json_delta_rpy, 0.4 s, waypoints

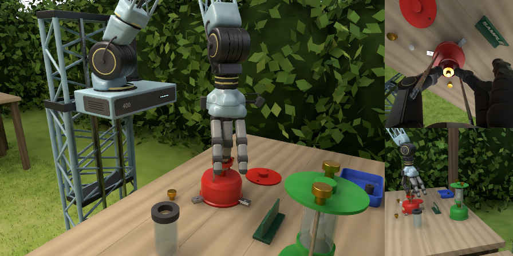R 565 -74 140, -1 0 -100, 60 -80 -1, 25, tips 0 -26 176, 30 105 171, 0 22 178, -30 105 171. Camera 876 -686 426, -53 79 -31, 83 56 0

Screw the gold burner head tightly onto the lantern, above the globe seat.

{"arm": {"position": {"x": -0.5, "y": 0.2, "z": -0.2}, "rotation": {"roll": 0.0, "pitch": -0.4, "yaw": 45.2}, "grip": 0.19, "thumb": {"thumb_x": 0.0, "thumb_y": -3.2, "thumb_z": -0.4}, "index": {"index_x": 0.0, "index_y": 0.2, "index_z": 0.0}, "middle": {"middle_x": 0.0, "middle_y": 2.0, "middle_z": 0.0}, "ring": {"ring_x": 0.0, "ring_y": 0.5, "ring_z": -0.3}}}
